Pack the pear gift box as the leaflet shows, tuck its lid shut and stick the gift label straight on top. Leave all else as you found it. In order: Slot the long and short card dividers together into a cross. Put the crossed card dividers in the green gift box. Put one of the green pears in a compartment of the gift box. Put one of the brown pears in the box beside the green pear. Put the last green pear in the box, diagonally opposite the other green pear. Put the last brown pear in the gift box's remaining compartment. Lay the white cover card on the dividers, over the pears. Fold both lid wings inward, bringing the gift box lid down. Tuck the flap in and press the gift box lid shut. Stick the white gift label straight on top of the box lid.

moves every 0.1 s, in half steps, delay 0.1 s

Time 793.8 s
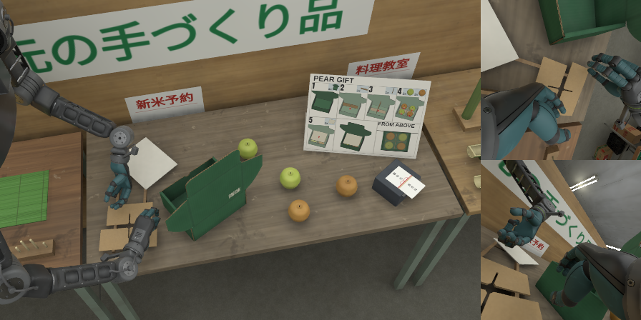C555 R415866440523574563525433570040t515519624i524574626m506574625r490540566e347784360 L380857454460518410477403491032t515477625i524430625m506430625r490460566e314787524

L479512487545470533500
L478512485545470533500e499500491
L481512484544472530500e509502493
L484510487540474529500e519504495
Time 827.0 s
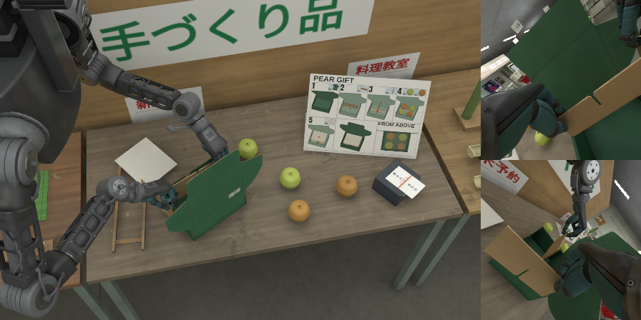C555 R436838442531594484575486565000t515538624i524551626m506554625r490543556e369778350 L472841482523597495437519575000t515463624i524450625m506448624r490457555e367785541

R512500507504504495500t501507497i499496498m500498499
L500500500
hold
Rt502508498
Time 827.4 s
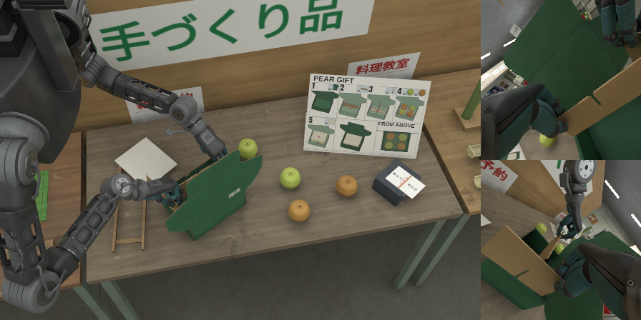C555 R437838443533593485576484563000t515538624i524551625m507554625r490543556e369779352 L472841482525597497438519576000t515463624i524450625m506448624r490457555e366785540

hold
hold
L502518494503494508500
L506538491507490516500
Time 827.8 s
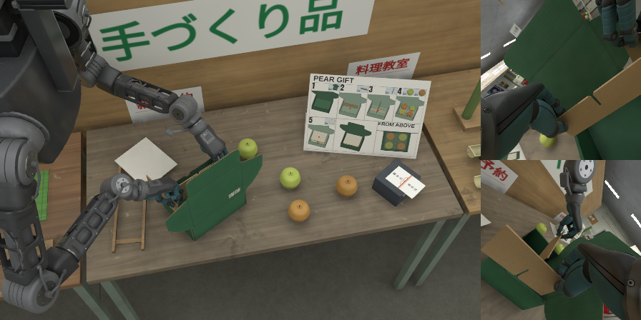C555 R437838443533593485576484563000t515538624i524551625m507554625r490543556e369779352 L472841482525597497437518576000t515463624i524450625m506448624r490457555e366785540

L504558491506492513500
R506500502 L501570498504496506500
R524502516500502500500 L497578501
R548506525501506498500 L501576498
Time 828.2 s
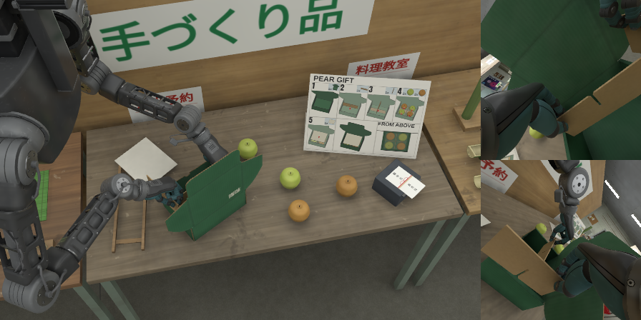C555 R438839443533593485576484563000t515538624i524551625m507554625r490543556e369779352 L472854481518598502433511573000t515463624i524450625m506448624r490457555e369787534

R562506533501506496500 L502568501
R564506534501506498500e540520546 L499558502
R562506533501506498500e542518547 L498546499
R562506533501506498500e539516548 L500532500
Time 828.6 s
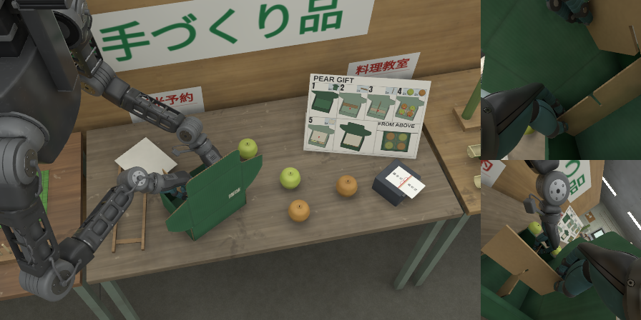C555 R452840450534593483579482559000t515538624i524551625m507554625r490543556e377784363 L472868480518598502432511573000t515463624i524450625m506448624r490457555e374788533

R560508532501506496500e535514548 L499516502
R557508531501506496500
R542514523501504498500
R529518514 L500500500
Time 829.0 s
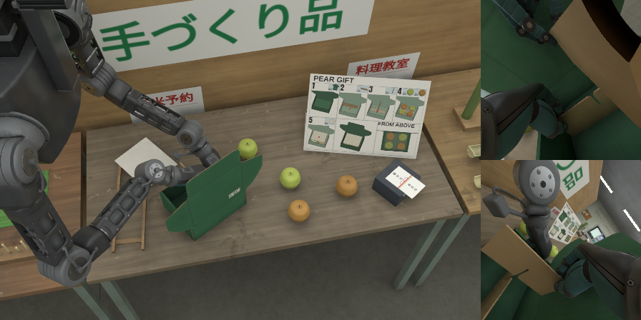C555 R463842456535592483580480556000t515538624i524551625m507554625r490543556e384786372 L472870481518598502432511573000t515463624i524450625m506448624r490457555e374788532

R515518506500502500500
R507510503
hold
hold
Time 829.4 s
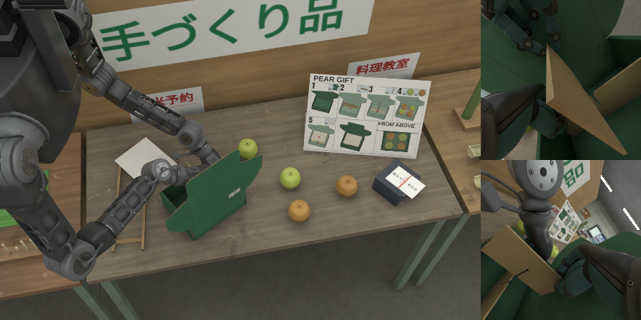C555 R465845457535592482581480555000t515538624i524551625m507554625r490543556e385787374 L472870481518598502432511573000t515463624i524450625m506448624r490457555e375788533

hold
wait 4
R500510500498498499500
R500518500497498501500
R501522498
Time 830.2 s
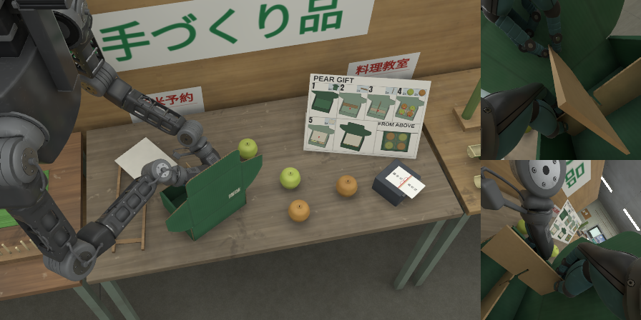C555 R465846457535592482580481556000t515538624i524551625m507554625r490543556e385787375 L472870481518598502432511573000t515463624i524450625m506448624r490457555e375788533

R501522498497498501500
R501524498
R501522503
R502520501
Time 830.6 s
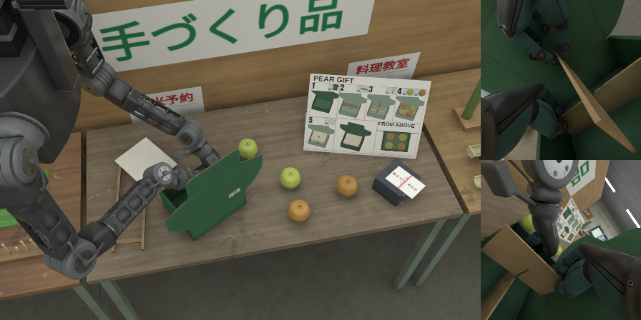C555 R465851457534592481580482557000t515538624i524551625m507554625r490543556e385787376 L472870481518598502432511573000t515463624i524450625m506448624r490457555e375788533

R500516500
R498512499
R499506502
R500504500
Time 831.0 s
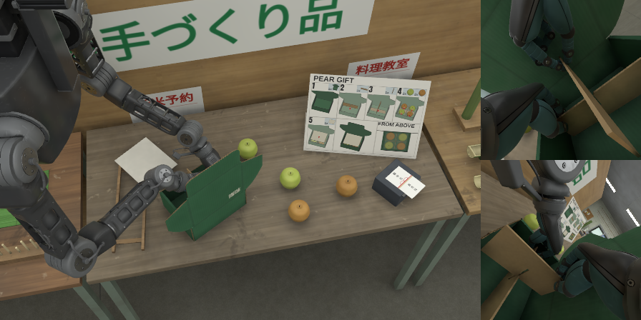C555 R465854457534592481580482557000t515538624i524551625m507554625r490543556e385787377 L472870481518598502432511573000t515463624i524450625m506448624r490457555e375788533

hold
hold
Rt503508497i498497499m499497499r500500501
R500502500t503510497i498496499m499496499
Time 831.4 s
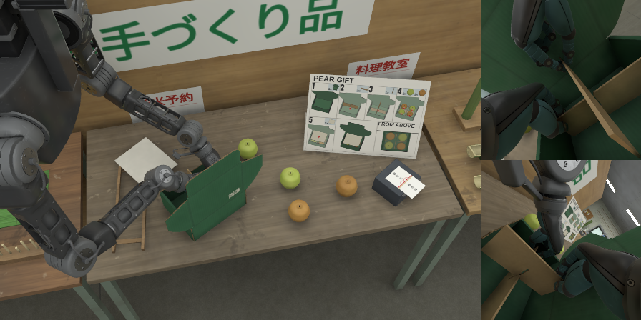C555 R465854457534592481580482557000t515538624i524551625m507554625r490543556e385787377 L472870481518598502432511573000t515463624i524450625m506448624r490457555e375788533

R500518500t503515494i498493497m499493497
R501536498i498492497
R500540500t503516494i498491497 L500500500
R500534500r500500499
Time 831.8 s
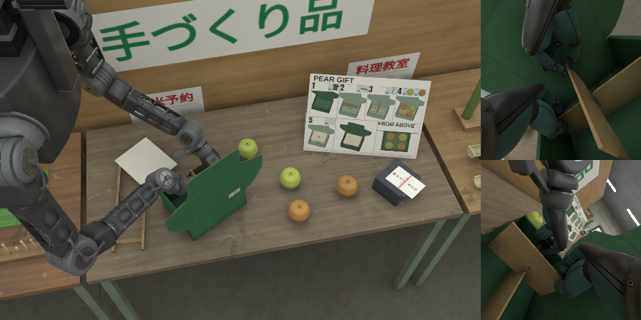C555 R465860457534592481580482557000t516539624i524552626m506553625r490543556e385788379 L472870481518598502432511573000t515463624i524450625m506448624r490457555e375788533

R499528502
R500530500e507500509
R499530502t503516494i497491496m500493496 Lt502489497i499504499
R499530502t503518493i497490496m500491496
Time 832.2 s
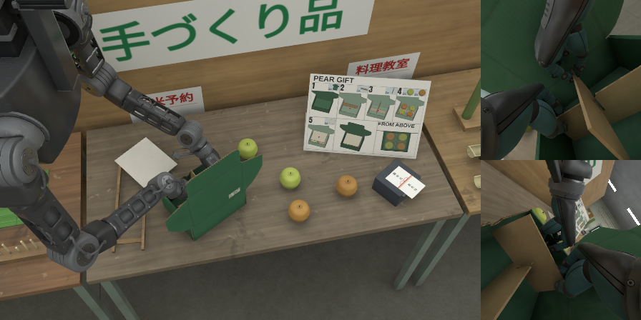C555 R466865457534592481580482557000t515539624i524552626m506553626r490543556e386788381 L472870481518598502433511573000t515464625i524451625m506447625r490457555e375788533

R497528501t504520492i497489495m499490495 Lm499505498
R497526501t504521491i497488495
R497520501m499490494
R497514503i496489495 L501496498498500499500
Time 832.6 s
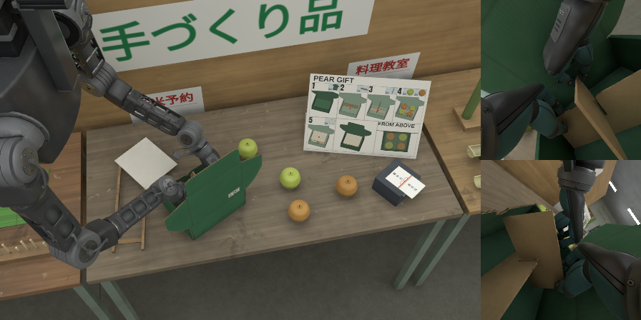C555 R466870457534592481580482557000t515540624i525551626m506553626r490543556e386788383 L472871481518598503432510573003t514465625i524448626m506447625r490457555e375788532

Lt505487496i498507497
R495508502499500502500
L500498500
hold
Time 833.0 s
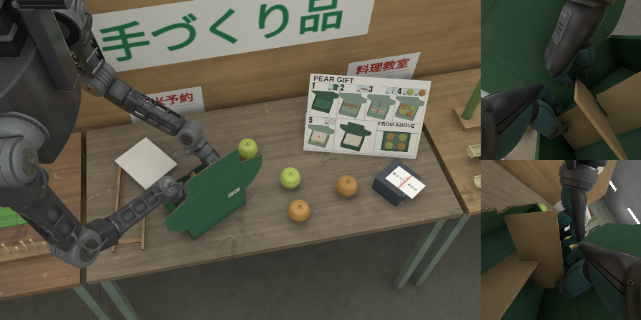C555 R466870457534592481580482557000t515540623i525551625m507553625r490543556e386788384 L472871481518598502432511573002t514465625i524450625m506447626r490457555e375788532

R499500502500500500500
hold
hold
hold
hold
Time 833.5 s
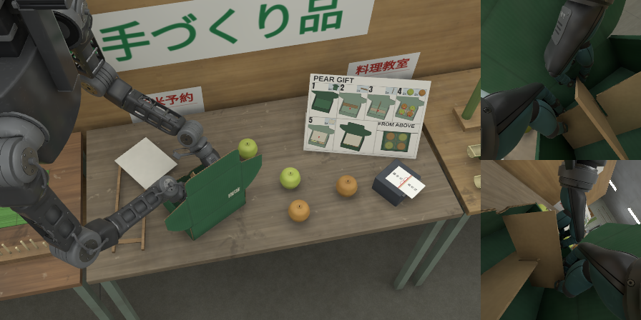C555 R466870457534592481580482557000t515540623i525551625m507553625r490543556e386788384 L472870481518598502433511573002t514465625i524450625m506447626r490457555e375788532

R500500500
hold
L500498500
R499502502 L499498502
Rt504516494i497491497m498492496 Lt506487496m500506496
Rt501505498i499497499m499497499
Rt500499500i500501500m500501500
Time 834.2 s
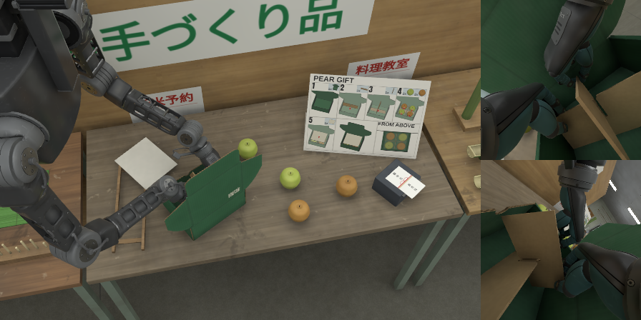C555 R466869457534592481580482557000t515540624i525552626m506553626r490543556e386788384 L472870481518598502433511573002t514464625i524449625m506446625r490457555e375788533

Rt500497500i500504500m501503500
Rt500496500i500505500m501505500
R500500500t500493500i501511500m500509499r500498504 L500500500
Rt500495501i499507500m500506500r500497506
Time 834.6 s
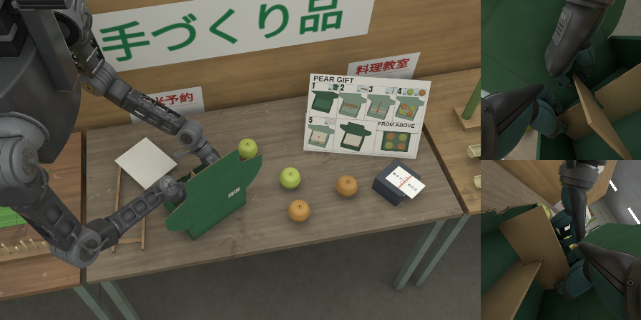C555 R466870457534592481580482557006t515536624i525556626m507557626r490543556e386788384 L472870481518598502432511573000t516463625i524450625m506448624r490457555e375788533

Rt500498501m499503500r500498508
hold
Rr500500504
R500496500
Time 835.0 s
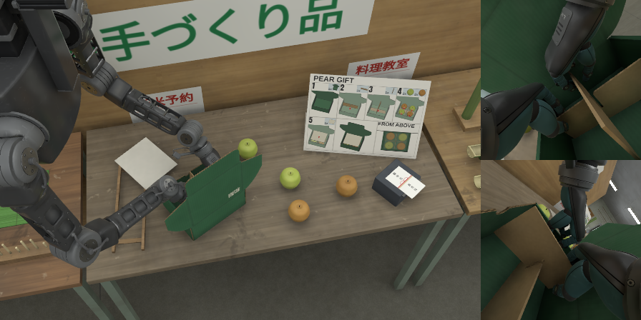C555 R466870457534592481580482557014t515532625i524562626m506562626r490540564e386788384 L472870481518598502433511573000t516463625i524450625m506448624r490457555e375788533

R496482500
R493464502r500500501
R494452500
R498444499 Lt503489497
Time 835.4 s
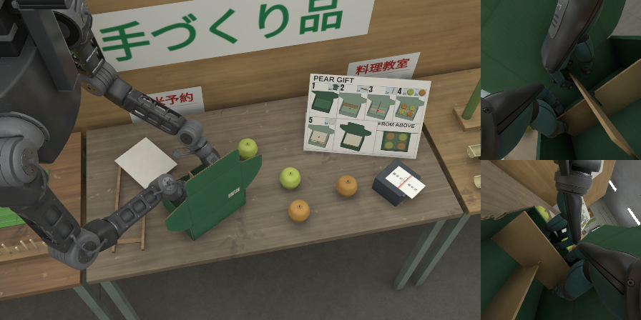C555 R465865457534592481580482557014t515532625i524562626m506562626r490540566e385788381 L472870481518598502433511573000t516463625i524450625m506448624r490457555e375788533

R501442498
R499446502t500506500i500494500m500495500
R494458510
R485472522t500506500i500493500m500494500
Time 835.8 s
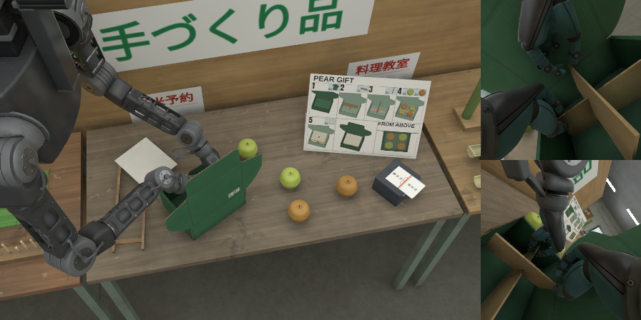C555 R465854457534592481580482557012t515533625i524561626m506561626r490540566e384787377 L472870481518598502433511573000t516463625i524450625m506448624r490457555e375788533

R477486532t500506500i500493500m500494500e497504514
R471496536t500505500m500494500
R472498538t500504499i499496499m500497499
R470500538t501510496i498494497m500495497r500500498
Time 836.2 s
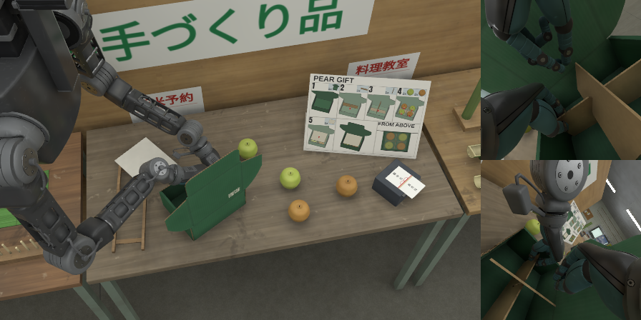C555 R460851464534592481580482557000t515541625i524552626m506552626r490540566e382788381 L472870481518598502433511573000t516463625i524450625m506448624r490457555e375788533

R473500536t501514495i498493497m500493497r500500497
R475500531t501509497i499495498m500496498
R483498521t500504499i500497499m500498499r500500497
R492500510m499499499r500500497
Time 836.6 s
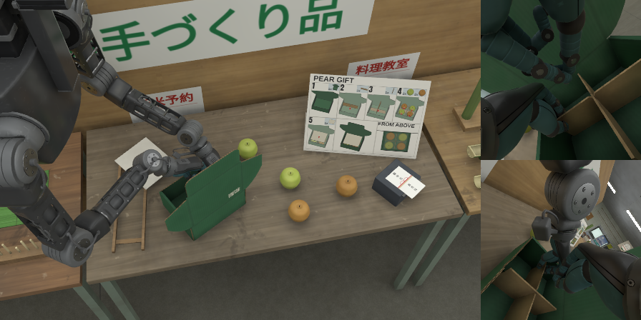C555 R455850471534592481580482557000t515543624i524551625m507551625r490540563e380789386 L472870481518598502433511573000t516463625i524450625m506448624r490457555e375788533

Lt502489496m499504499
Rr500501499
R499506502
R500512500
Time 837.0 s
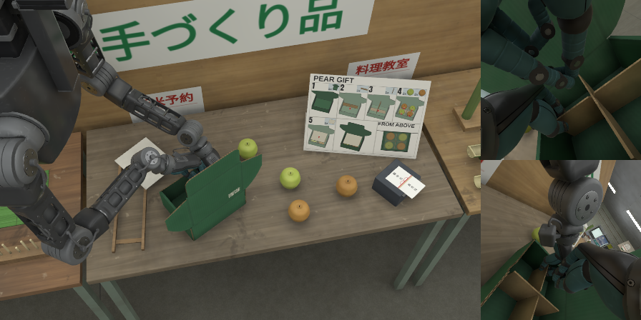C555 R454851471534592481580482557000t515543624i525551625m506551625r490541560e380789386 L472870481518598502433511573000t516463625i524450625m505448625r490457555e375788533

R500516500
R500518500
R500520500
R500522500
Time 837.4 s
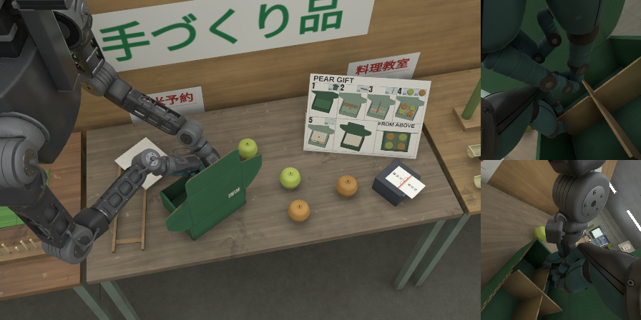C555 R454854471534592481580482557000t515543624i525551625m506551625r490541561e380789387 L472870481518598502433511573000t516463625i524450625m505448625r490457555e375788533

R501522498
R501524498
R501524498
R501522498
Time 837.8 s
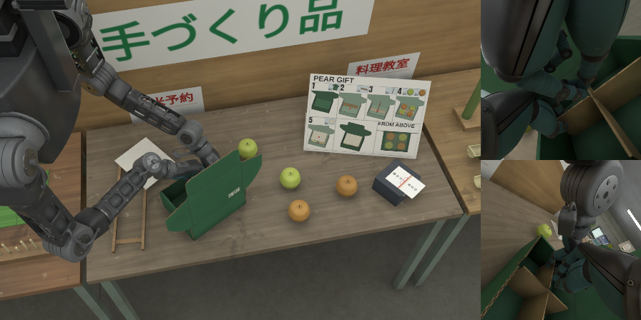C555 R454859471534592481580482557000t515543624i525551625m506551625r490541561e380789389 L472870481518598502433511573000t516463625i524450625m505448625r490457555e375788533

R501522498
R500522500
R500522500
R501520498
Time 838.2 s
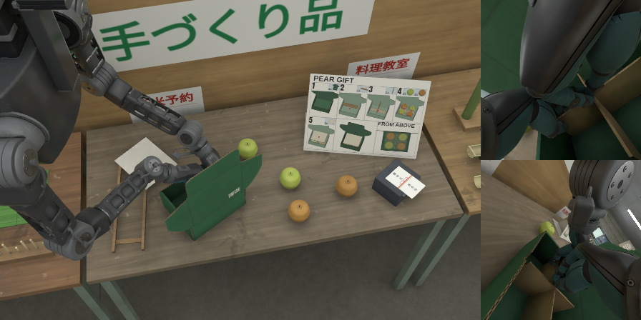C555 R454863471534592481580482557000t515543624i525551625m506551625r490541561e380789390 L472870481518598502433511573000t516463625i524450625m505448625r490457555e375788533

R501514498
Rt501507498i498496499m500497499 Lt501489497
R497508497
Rr500500501
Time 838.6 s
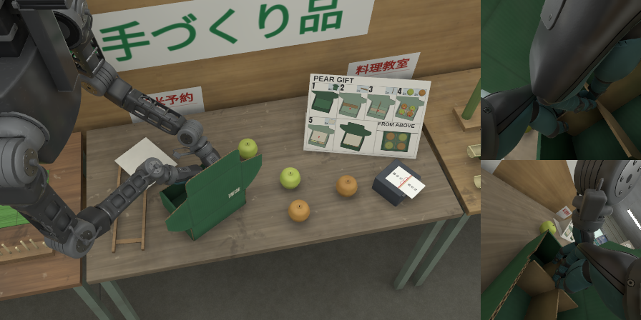C555 R454865471534592481580482557000t514544624i524551626m506552625r490541561e381789391 L472870481518598502432511573000t515463625i524450625m505448625r490457555e375788533

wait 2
Lt501494498i499503499m500502499
Lt500500499i500501500m500501500
Lt500502500i500498500m500498500
Lt500504500i500495500m500495500
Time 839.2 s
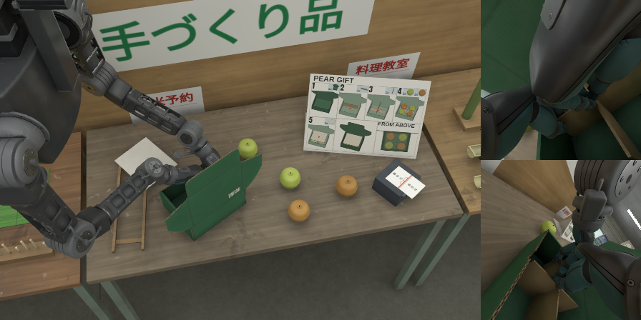C555 R454865471534592481580482557000t514544624i524551626m506552625r490541561e381789391 L472870481518598502432511573002t515465625i524450625m505448625r490457555e375788533

Lt500506500i500488500m500491500r500501502
Lt500504500r500501505
Lt500501500i500493500m501495501r500501505
Lr500501505
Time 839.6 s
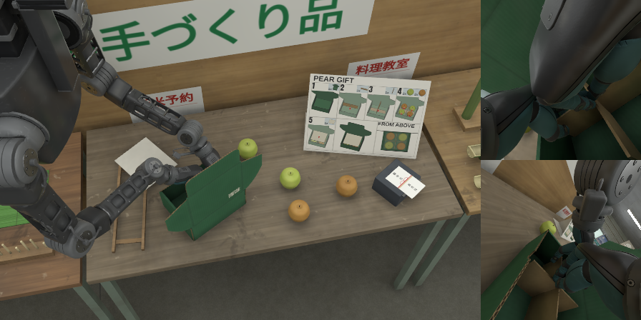C555 R454865471534592481580482557000t514544624i524551626m506552625r490541561e381789391 L472870481518598502433511573016t515470625i524439625m505440625r490458559e375788533

Lr500501505
Lt500499500r500501504
R497492497e506498491 L500484500r500501503
R497464497 L500456500
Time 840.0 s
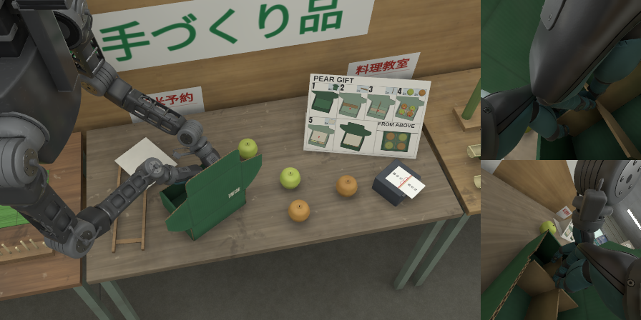C555 R454864471534592481580482557000t515544624i524551626m506552625r490541561e381789390 L472869481518598502433511573016t515469625i524438625m506439626r490459565e374788533

R499442497t501505498i499497498 L500438500
R500436500t501506498i499496499 L500436500r500500501
R500448500t501508497i499496498m500496498 L500450500
R501468498t501510497i498494498m500495498r500500499 L500468500
